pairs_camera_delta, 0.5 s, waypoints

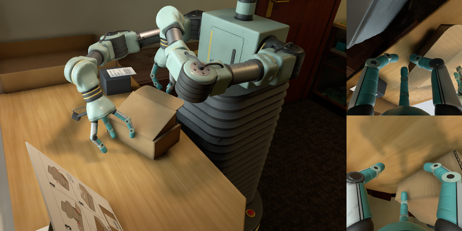R -185 76 950, 37 87 33, 56 -50 66, 94, tips 0 -55 146, 47 28 147, -48 27 147. L -26 -105 1068, -8 84 54, 38 52 -76, 29, tips 0 23 147, 20 -11 147, -19 -11 146. Base. Camera 1482, 6 -83 -55

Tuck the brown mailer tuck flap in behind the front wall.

R: position x=-1 y=+0 z=+0 rotation rx=+0.0 ry=+0.1 rz=+0.0 grip=+1 index index_x=+0 index_y=+0 index_z=-1 middle middle_x=+0 middle_y=+0 middle_z=+0 | L: position x=-11 y=+20 z=-3 rotation rx=-0.1 ry=-0.1 rz=+0.2 grip=-1 thumb thumb_x=+0 thumb_y=+0 thumb_z=+0 index index_x=+0 index_y=+0 index_z=+0 middle middle_x=+0 middle_y=-1 middle_z=+0 | base forward=+0 left=+1 turn_left=+0.0
